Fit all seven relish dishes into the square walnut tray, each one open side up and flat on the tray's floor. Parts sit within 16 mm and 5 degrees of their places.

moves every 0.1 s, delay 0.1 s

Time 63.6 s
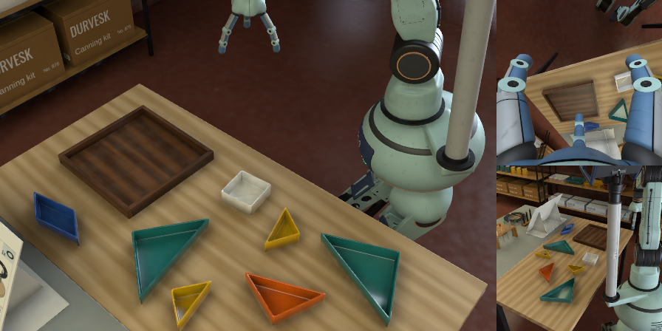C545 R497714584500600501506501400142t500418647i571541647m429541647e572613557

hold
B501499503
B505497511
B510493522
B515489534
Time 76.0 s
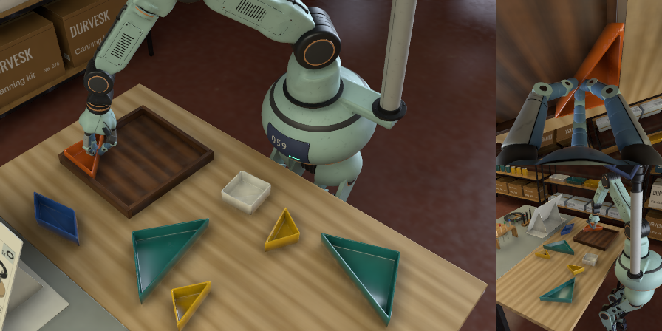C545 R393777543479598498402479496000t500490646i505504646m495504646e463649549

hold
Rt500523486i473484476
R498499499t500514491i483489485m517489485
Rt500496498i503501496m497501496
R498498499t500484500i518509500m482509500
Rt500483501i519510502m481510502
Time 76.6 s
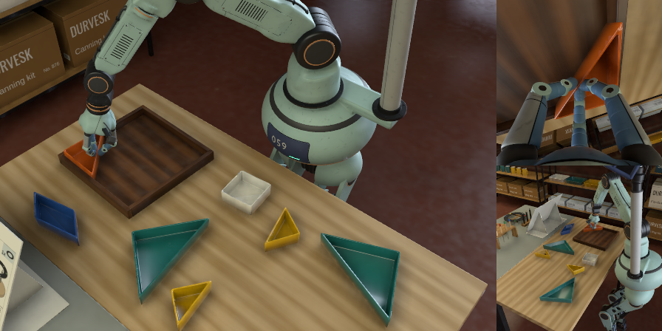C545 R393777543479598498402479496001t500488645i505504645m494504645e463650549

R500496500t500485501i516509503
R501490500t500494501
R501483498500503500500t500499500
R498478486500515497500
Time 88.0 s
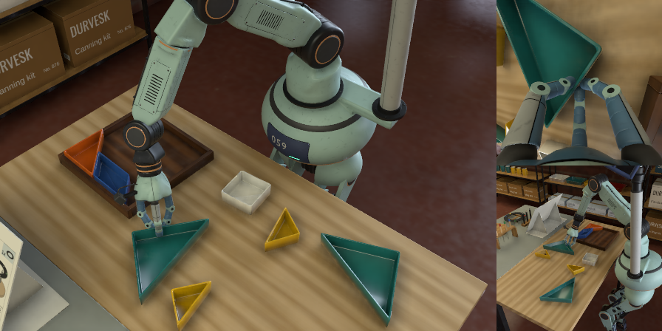C545 R443782478508593464478537590006t500485647i507506648m492506648e476648523

Rt500516492i483489487m517490487
Rt500524486i474484476m526484477
Rt500525484i472482474m528483475
R500498500t500525485
R501489500499501500500
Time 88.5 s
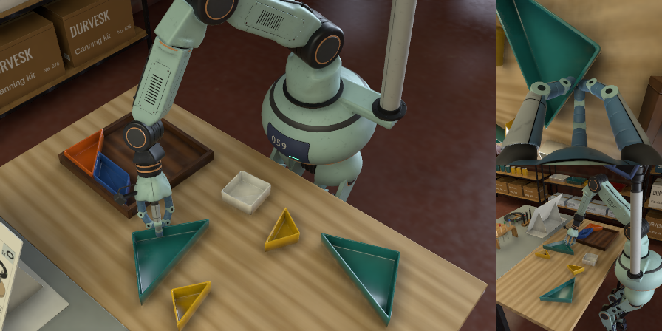C545 R443782478508593464478537590002t500486647i504504646m494504646e476648523

R500478501
R500463505
R499452511
R498458529499501500500
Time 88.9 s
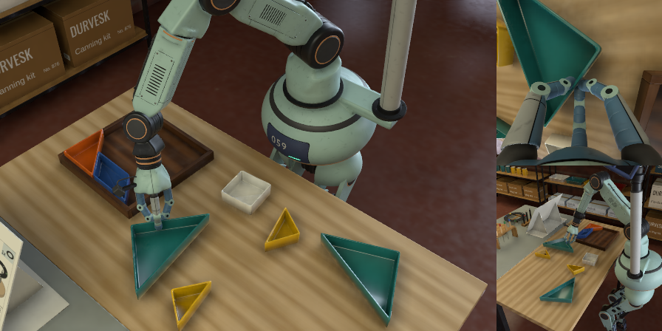C545 R443773478507593464479537590002t500486647i504504646m494504646e480642526

R496472547499503499500
R494486558499505499500
R493495561500505500500
R494499561500505500500
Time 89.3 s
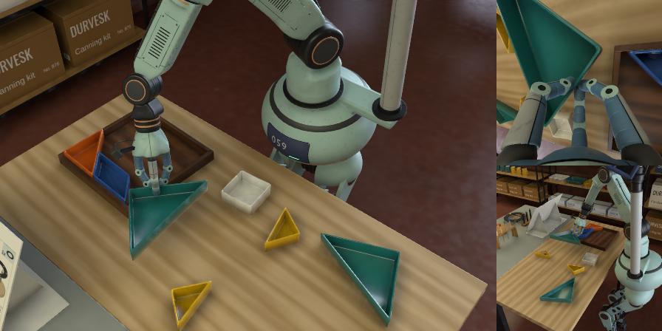C545 R441761496506593463483538591002t500487647i504504646m494504646e485631538

R494499561500505500500
R494500562500505499500
R494501561499505499500
R494505558499505500500
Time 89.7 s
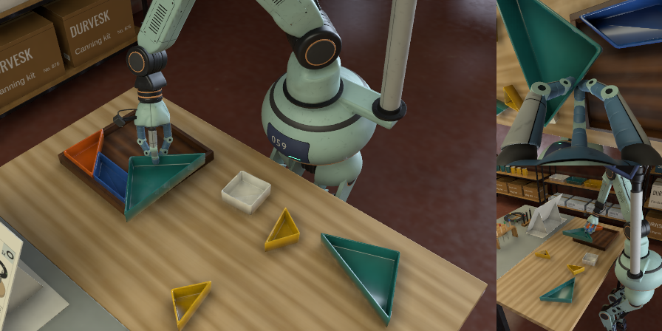C545 R438760522503593463490537592002t500487647i504504646m494504646e484628550

R494509553500504500500
R496513539
R498515522500501500500
R499510508
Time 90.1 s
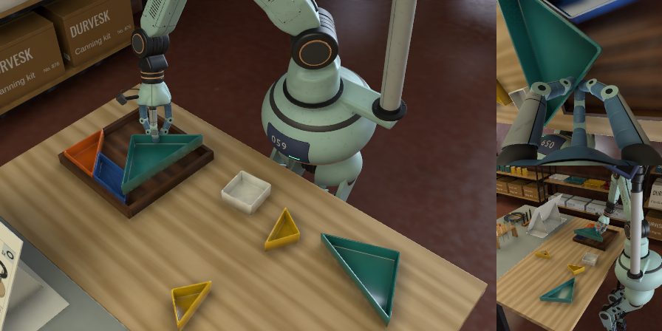C545 R436765545502593463495537593002t500487647i504504646m494504646e478631561

R500503503
hold
hold
R500501499498498500500
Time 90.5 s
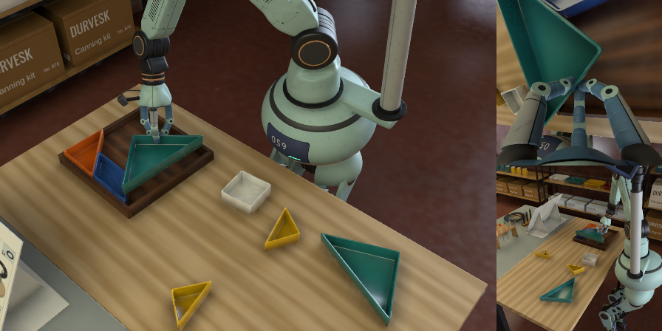C545 R436767546501593463496537593002t500486647i504504646m494504646e477632561

R500503499497496500500
R500502500497496500500
hold
hold
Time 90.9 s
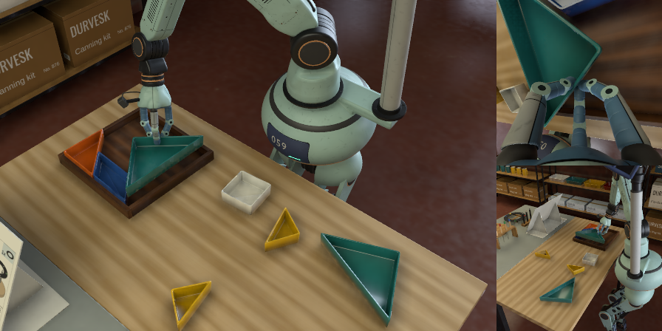C545 R436768546503592461492539592002t500486647i504504646m494504646e475633562

hold
hold
R501502501498501500500
R501505501
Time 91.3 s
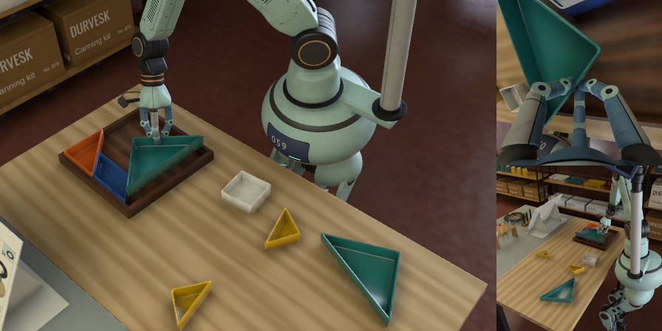C545 R436768546503592461491539592002t500486647i504504646m494504646e475633562

R500507501
R499509500
R500512500
R500515499
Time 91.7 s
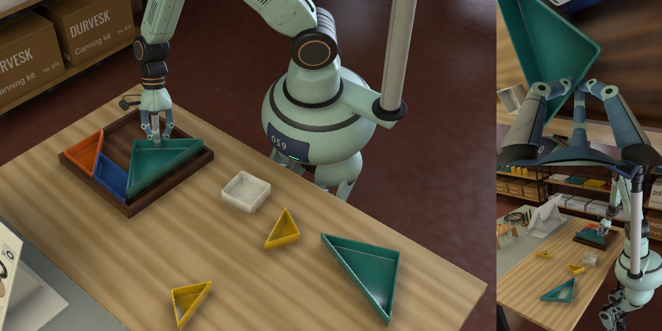C545 R436771546503592460492540591002t500486647i504504646m494504646e473636562

R500515497
R501513496
R501510497
R501507499
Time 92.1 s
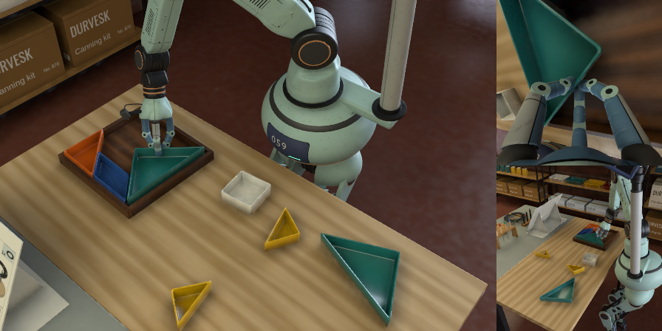C545 R436778545503592460492540591002t500486647i504504646m494504646e469640562

R500503500
hold
hold
R500501500500500500500t500513493i485491489m515491490
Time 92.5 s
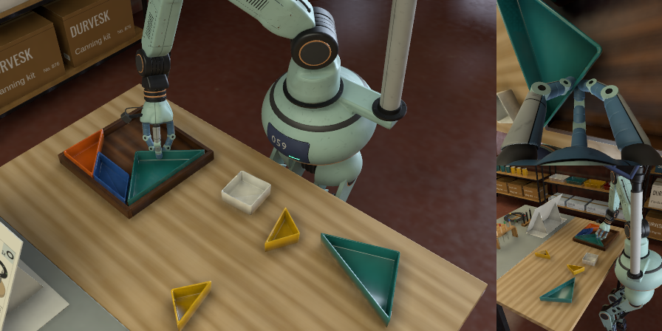C545 R437780545503592460492540591001t500486647i504504646m494504646e467641561

Rt500501500i499500500m501500500
R500500500t500498500i502501500m498501500
Rt500496500i504502500m497502500
R500499501t500490499i512507500m490506500
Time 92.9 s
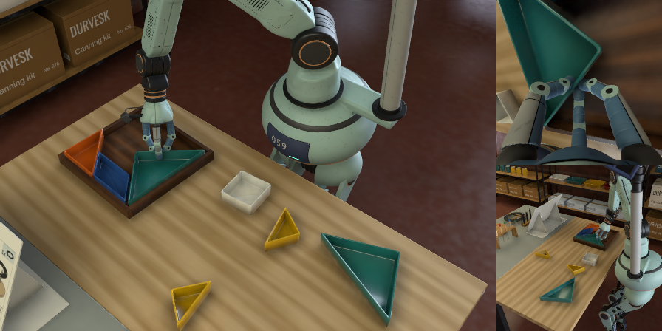C545 R437780545503592460492540591006t500484648i506505647m492504646e467641561

R500497501t500482498i517510500m484509500
R500489500t500489499i516508500
R501480496500499500500t500496500i510505500m491506500
R503472482501495500500
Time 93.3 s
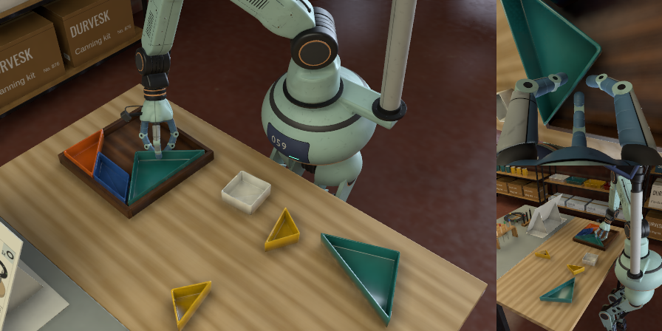C545 R436777545503592460492540591038t500469646i521513646m478512646e471638561

R505468465502489500500t500502500
R508477449503483500500t500501500i501500500
R509490440504478500500
R510498436504475501500
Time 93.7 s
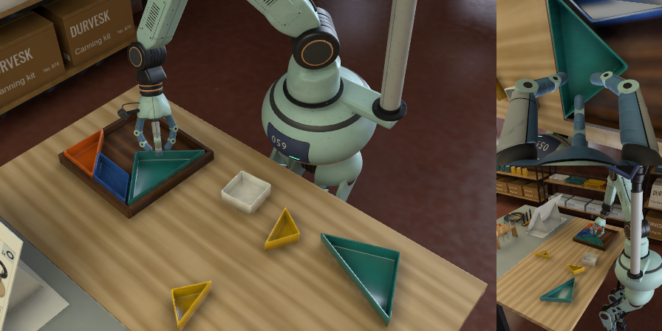C545 R439766532508593464478537590040t500471646i524514646m476514646e478632553

R510500437504474502500
R510499437503473502500
R510499437503472503500
R510500438503471503500
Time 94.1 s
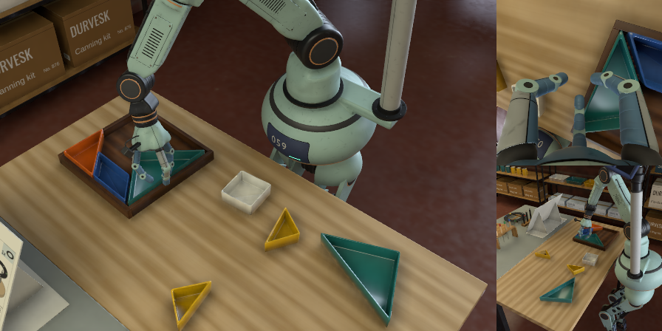C545 R443766504518595475444531577040t500471646i524514646m476514646e480635537

R509500437503471504500
R509499437502471504500
R510499437502471504500
R510500438501472505500
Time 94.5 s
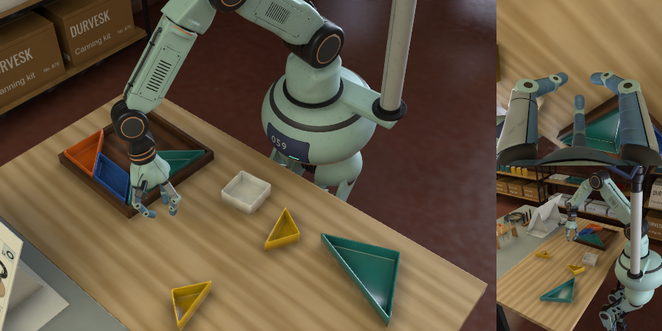C545 R447766477521597489415523547040t500471646i524514646m476514646e483642522

R510500438500472505500
R511499438500473505500
R511500436500475505500
R510502437499477504500
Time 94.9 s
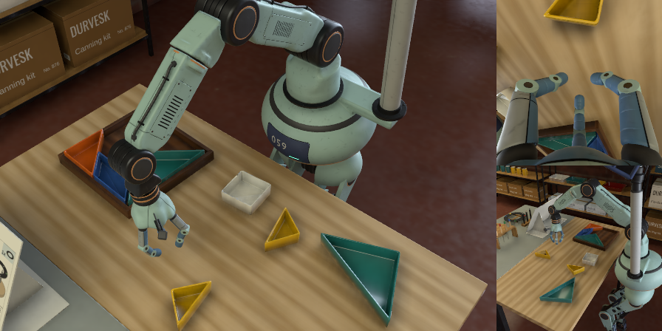C545 R451766450516599499402516508040t500471646i524514646m476514646e487654507

R509505443499480504500
R507508457499485503500
R505510472499491502500
R501507487499496501500
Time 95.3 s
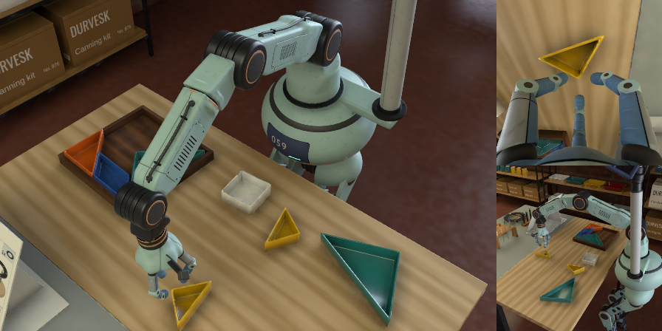C545 R455768427511599503403511478040t500471646i524514646m476514646e491671493

hold
R500500500
hold
R500501500t500505500i497498500m503498500
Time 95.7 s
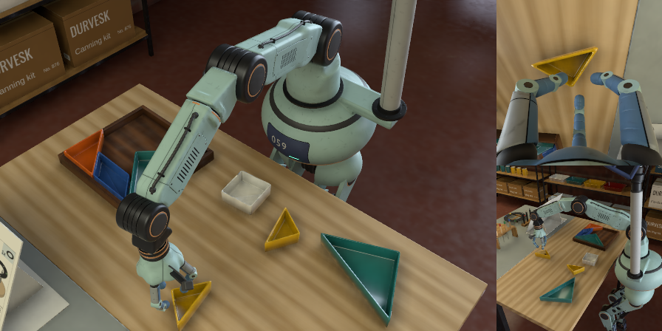C545 R455770423510599503404510475040t500471646i524514646m476514646e491676492

R498506499
R497512499499500499500t500505500i497498500m503498500
R498518499t500505500i496498500m503498500
R500521500t500505500i497498500m503498500
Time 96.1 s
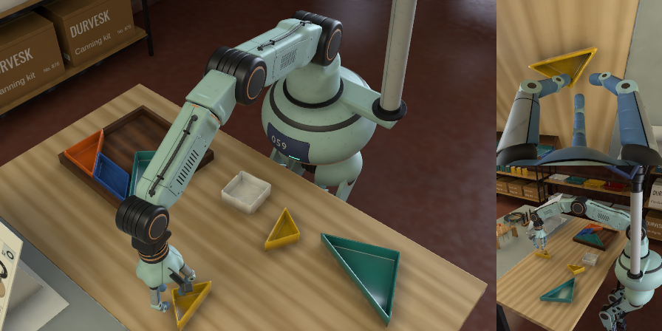C545 R455772423510599502404511475033t500476646i522513646m479513646e490678491

R501518500t500505500i497498500m503498500
R501513500t500505500i496498500m504498500
R501507500t500505500i496498500m504498500
Rt500505500i496498500m504498500
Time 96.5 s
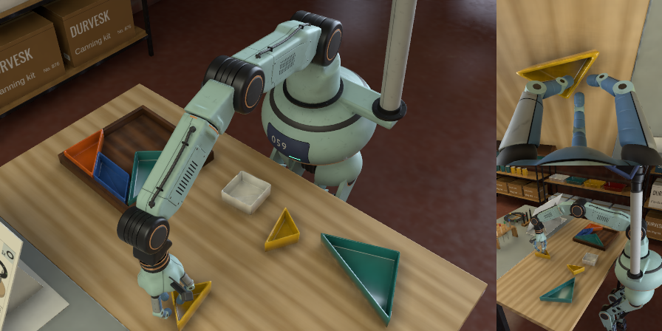C545 R455780423511599502404511475024t500482646i518511646m482511646e490682490

R501501500t500505500i496497500m504498500
R501500500t500505500i496497500m504498500
R501501500t500499500i496497500m504497500
Rt500498500i496498500m504497500
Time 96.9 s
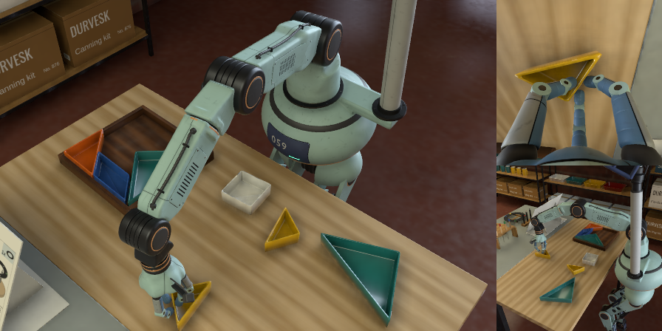C545 R456780423511599502404511475013t500488647i514508646m486508646e490682490

R501501501i496498500m504497500
Ri496497500m504497500
Ri496497500m504497500
Ri495497500m505497500
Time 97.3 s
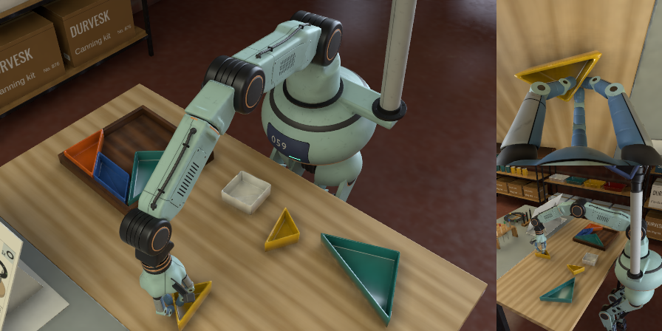C545 R456781423511599502404511475008t500486647i510506647m490506647e490682490

Ri495497500m505497500
Rt500509496i489494493m511494493
Rt500519490i479488483m521488483
Rt500525485i472484474m528484474
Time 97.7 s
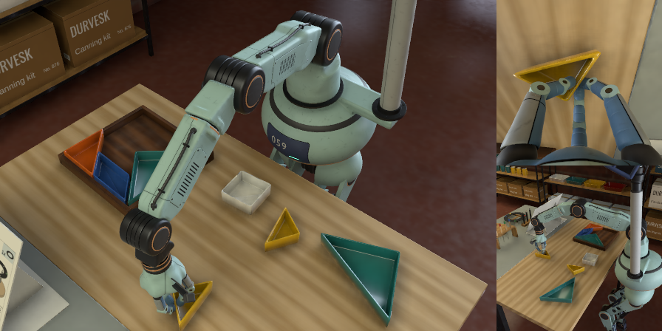C545 R456781423511599502404511475003t500486647i506504648m494504648e490682490

R500497500
R500487500
R499475501500501500500t500523486
R497461509500503500500
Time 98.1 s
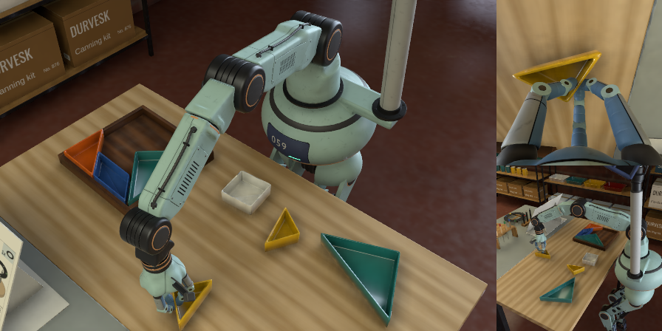C545 R456779423511599502404511475000t500488646i505503646m495503646e490680491

R493453520500506500500
R486463537500512500500
R480481553501518500500
R477494559501523499500
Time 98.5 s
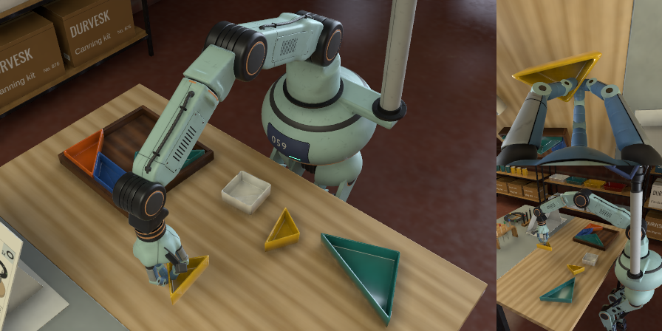C545 R453762432510599500402510485000t500489646i505503646m495503646e490663498

R477497560501525499500
R478499560501525500500
R478500559500526500500
R478500558500527499500
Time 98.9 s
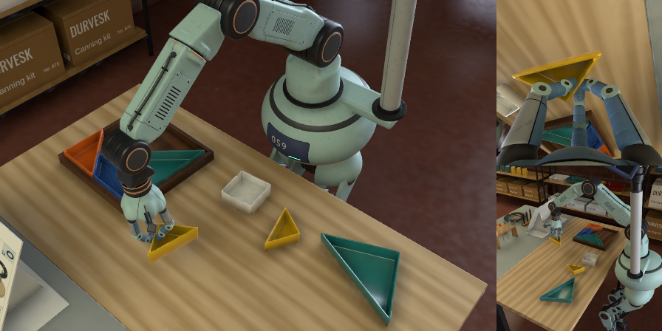C545 R443761458510599497403510520000t500489646i505503646m495503646e486648512

R478500558501527499500
R479500557501527500500
R479500557501528500500
R478499558501528500500
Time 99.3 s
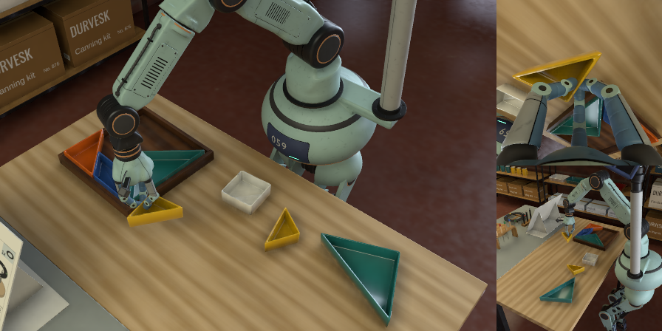C545 R434761483509599493418511557000t500489646i505503646m495503646e483641525

R478499557500527500500
R478500559500527500500
R478500559501526500500
R478500559501525500500
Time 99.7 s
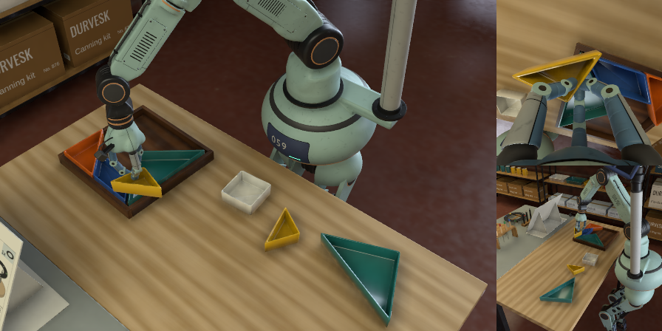C545 R423761511505599489453511588000t500489646i505503646m495503646e478636540

R478501558501524500500
R477504558500523500500
R479507555500520500500
R485513539501513500500
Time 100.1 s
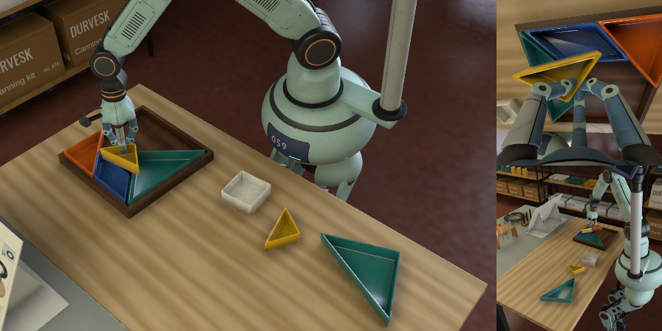C545 R414762533501599489483512598000t500489646i505503646m495503646e474637549

R491516523501507500500
R496511510501503500500
hold
hold
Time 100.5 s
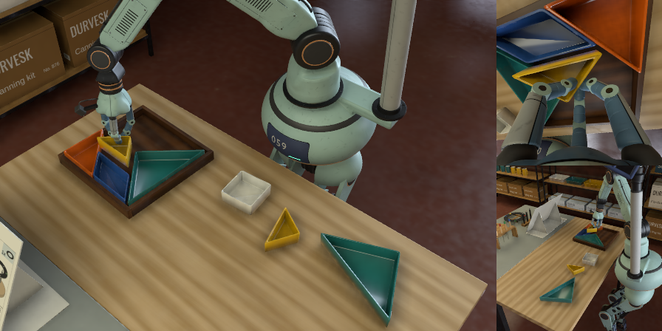C545 R410767545500599489496511599000t500489646i505503646m495503646e470640554

hold
hold
hold
R500500499
hold
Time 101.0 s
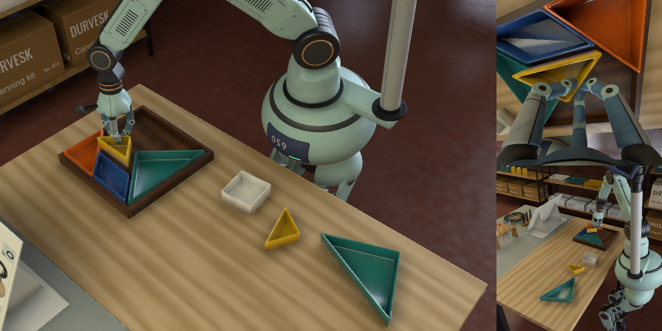C545 R410767545500599490496510599000t500489646i505503646m495503646e470640554

hold
hold
R502502501501500501500
R502504501502500501500
R502507501
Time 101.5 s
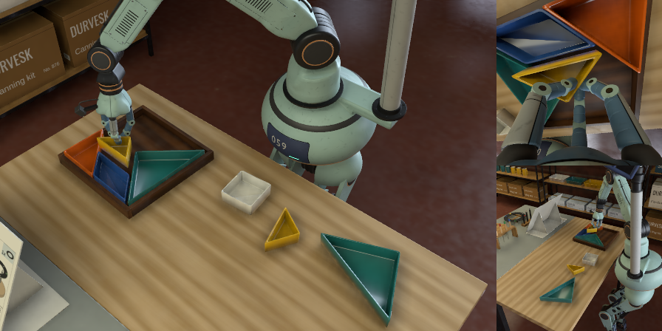C545 R410768545499600490496510599000t500489646i505503646m495503646e470640553

R501510500
R500513499
R500515498
R501516496
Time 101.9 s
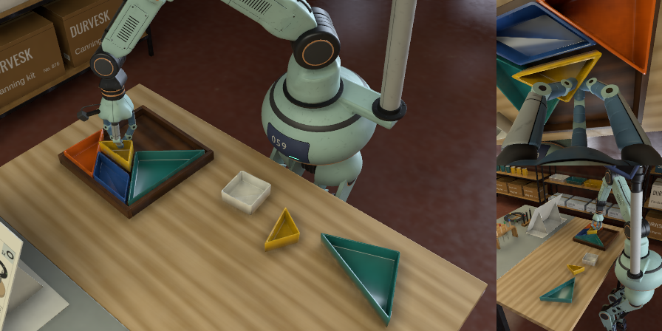C545 R410772545499600491496509600000t500489646i505503646m495503646e468642553

R503514494
R502511495
R502508497
R501504498
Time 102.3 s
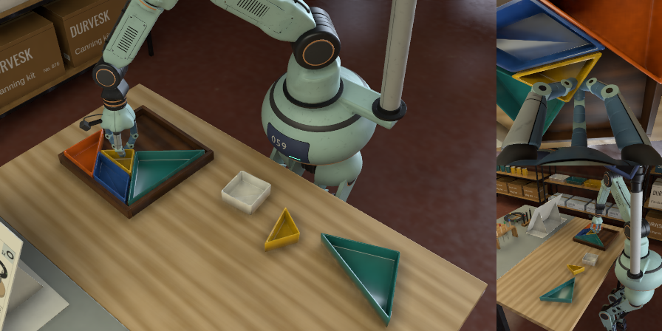C545 R411778543499600492496508600000t500489646i505503646m495503646e465646551

R500501499
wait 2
R500501500t500512494i485491490m515491490
Rt500499500i499500500m501500500
R500500501t500498500i502501500m498501500
R500499501t500496500i503502500m497502500
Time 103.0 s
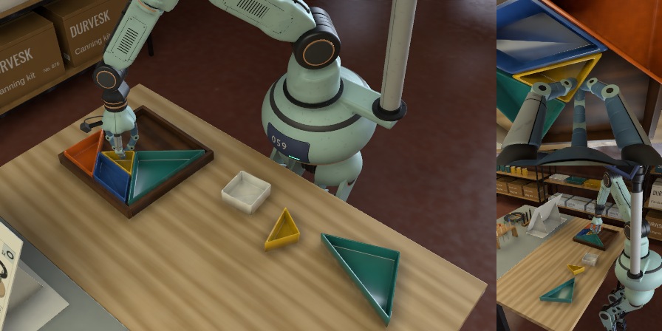C545 R411779543499600491496509600002t500487646i506504647m494504647e465646551

Rt500490500i511506500m489506500
R500497501t500480500i517509500m483509500
R500490500t500486500
R503482497500499500500t500494500
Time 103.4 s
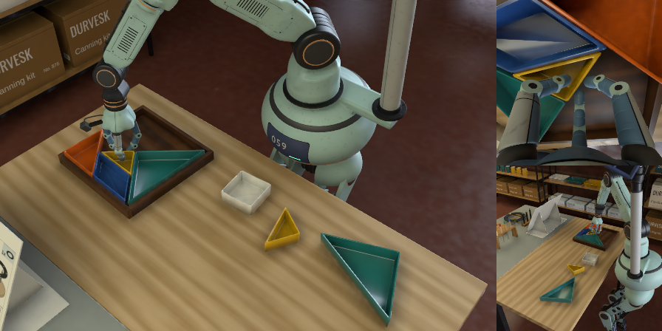C545 R411778544499600491496509600029t500473646i517511646m482511646e465646551

R516475490500492500500
R531472482499483500500t500502500
R544480474499475499500
R550492471498470499500
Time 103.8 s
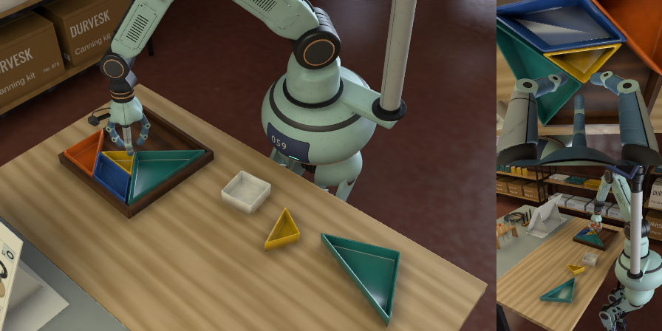C545 R420767538500600490479509597040t500471646i524514647m476514647e473637550

R551499470498468499500
R550500470498466498500
R551500469498464497500
R551501470498463497500
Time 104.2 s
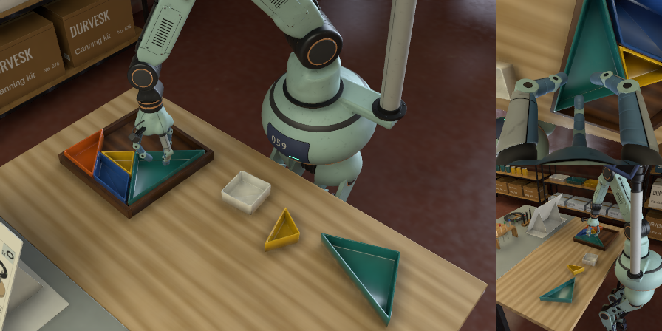C545 R442766525507599490436512576040t500471646i524514647m476514647e483630544

R550501471498463497500
R549500471498463497500
R549500471499462497500
R548500471499461497500
